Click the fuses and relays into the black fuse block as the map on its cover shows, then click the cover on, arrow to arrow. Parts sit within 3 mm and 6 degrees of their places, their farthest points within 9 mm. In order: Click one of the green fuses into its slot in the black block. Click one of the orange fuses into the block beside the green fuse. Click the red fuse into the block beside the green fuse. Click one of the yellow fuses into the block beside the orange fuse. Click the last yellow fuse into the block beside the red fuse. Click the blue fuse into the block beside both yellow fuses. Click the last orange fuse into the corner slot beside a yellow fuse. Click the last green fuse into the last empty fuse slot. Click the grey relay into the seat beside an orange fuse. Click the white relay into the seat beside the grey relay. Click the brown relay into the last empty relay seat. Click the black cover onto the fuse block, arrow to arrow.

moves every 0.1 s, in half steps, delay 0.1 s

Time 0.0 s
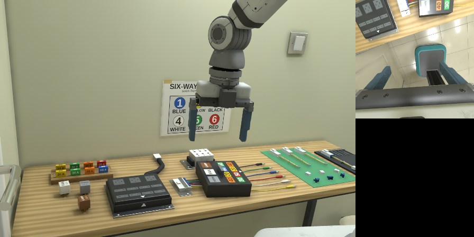C517 R525562417499600501599501515110e574445363

hold
B503500502
B510500506
B519500513
B529501522
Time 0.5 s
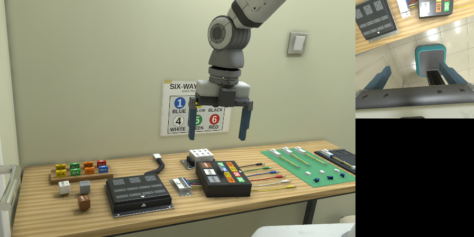C517 R524562419499600501599501515110e574445365

B538501530
B545501535
B549502540
R498500499 B550502544
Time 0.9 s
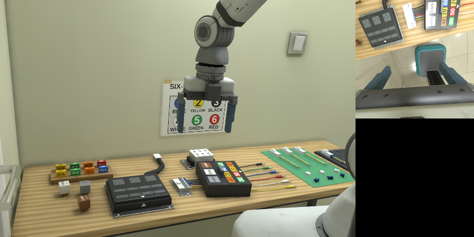C517 R517562431499600501598501520110e570445378

B550503544
B547504542
B541504537
B534504529
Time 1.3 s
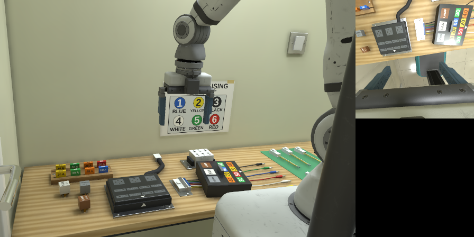C517 R503563444499600500595501531110e561445399

B525505519
R502500501 B515506507
hold
hold
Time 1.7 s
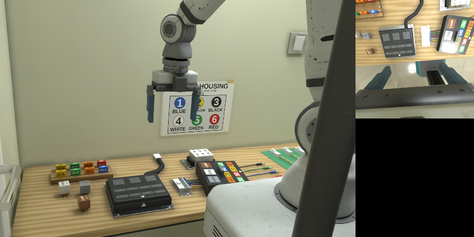C517 R498563448499600500594501535110e558445405

hold
hold
R486506504500498500500 B500500500
R469514506500494500460
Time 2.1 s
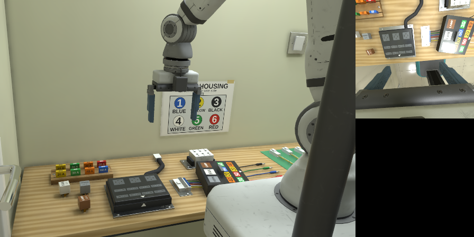C517 R498563448499600500594501535110e558445405

R442528513500482500460
R422540520500466500460
R406548525500448500460
R398550525500436500460
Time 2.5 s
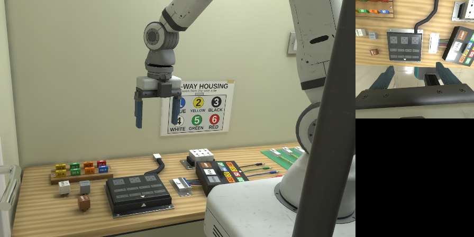C517 R486569451499600500586500551090e547449411

R397552527500432500460
R398552525499430502460
R397552524499430502460
R396550526499430502465
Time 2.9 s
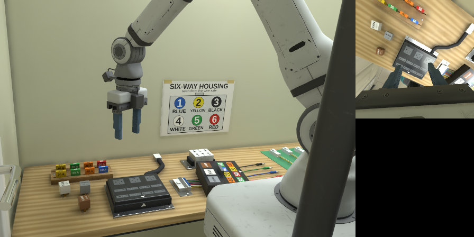C517 R464580456500600500553500585054e528459420

R396550526500430500500
R397552527500430500500
R397554524499430502500
R401556525501432503500
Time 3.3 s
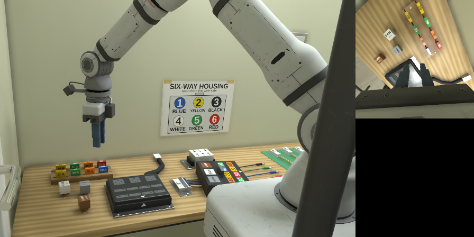C517 R443590461501600499505500600024e511474426

R417566522501440503500
R436572517502454501500
R462562511500472500500
R484544505
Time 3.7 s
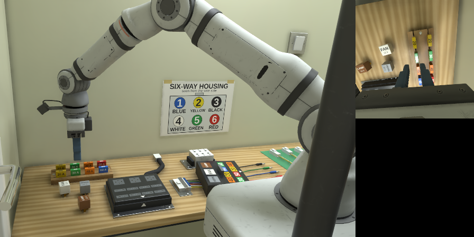C517 R427604465501600500467500595024e498493431

R497522501501498503500
hold
hold
R502498501500500500500
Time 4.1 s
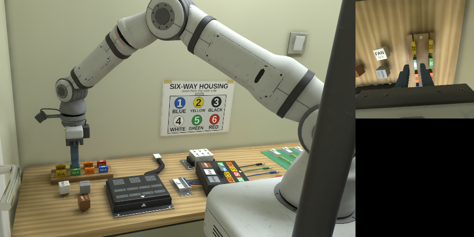C517 R426609465500600500465500594024e496498432

R501500503
R501506503
R499514502
R500526500
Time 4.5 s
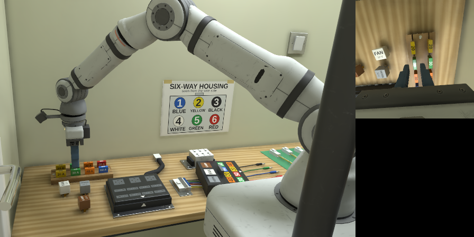C517 R426609466500600500465500594024e496498432

R502536501
R502532501
R499522502
hold
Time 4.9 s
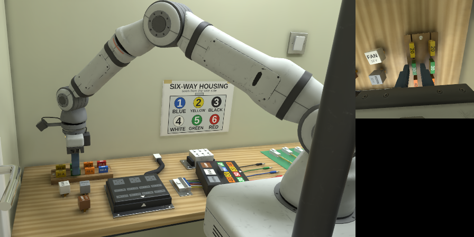C517 R426616466500600500465500594024e494502433

hold
hold
R500500500500500500476
R500500500
hold
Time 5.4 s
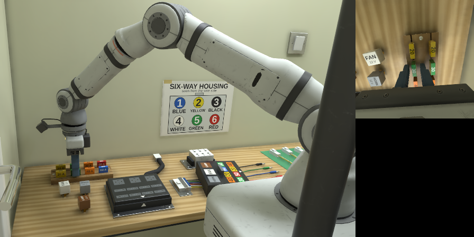C517 R426617466500600500465500594024e494503433

hold
hold
hold
hold
hold
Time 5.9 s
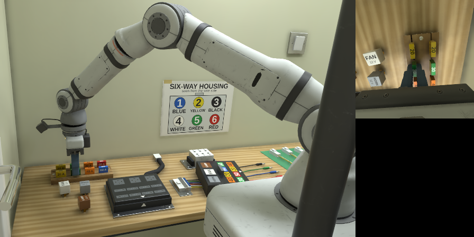C517 R426617466500600500465500594008e494503433

R500484500
R500464500
R504434497
R512416491
R535414471
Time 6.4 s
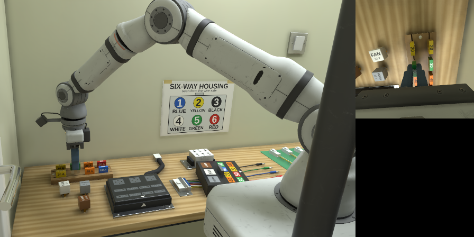C517 R426610466500600500465500594008e496498432

R559430453
R579458437
R588484430
R592498426
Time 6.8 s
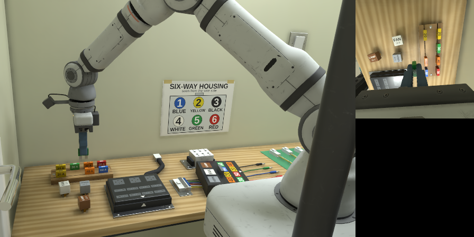C517 R437596457500600500465499594008e505481426

R592500426
R592500426
R589508428
R576528439
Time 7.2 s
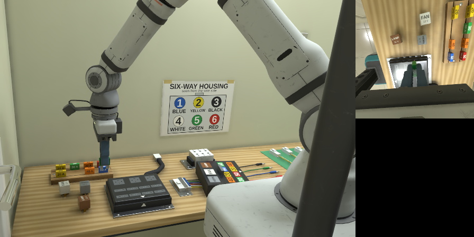C517 R456595442500600500465499594008e514468418

R558548454
R531552474
R510544490
R501524498
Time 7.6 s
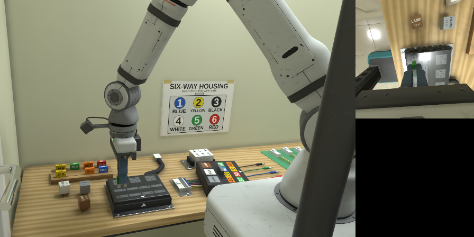C517 R468603432500600500465500594008e515466415

hold
hold
hold
hold
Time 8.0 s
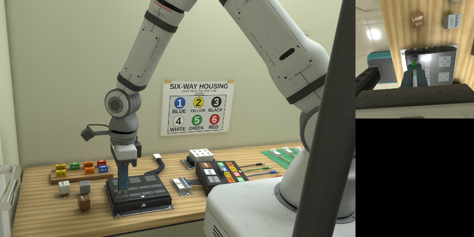C517 R468607432500600500465500594008e513468416

R499502502
R499506502
R499510502
R500512500
R500512500
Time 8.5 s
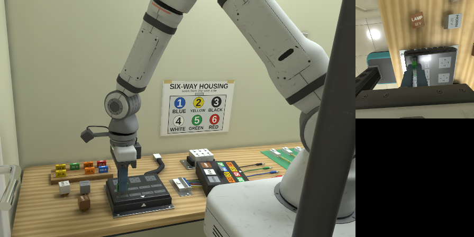C517 R468608432500600500465500594008e513469416

R500512500
R500512500501500503500
R500514500
R500516500
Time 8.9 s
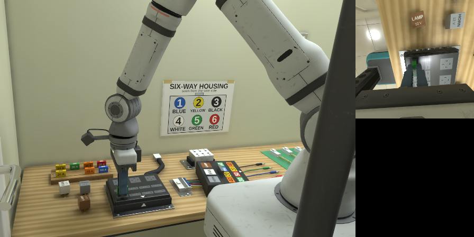C517 R468610432499600500465499594008e511470417

R500516500
R500520500
R500524500
R500528500
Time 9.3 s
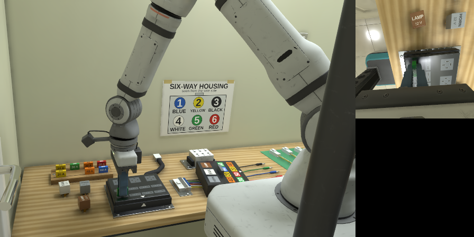C517 R468611432499600500465499594008e511471417

R499520502
R500512500
R500506500
R500502500
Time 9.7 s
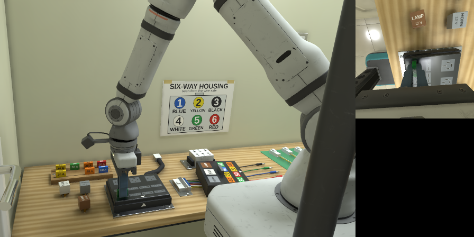C517 R468612432499600500465499594008e510471417

R500498500
R500496500
R500496500500500500500
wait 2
R500498500500500500516
hold
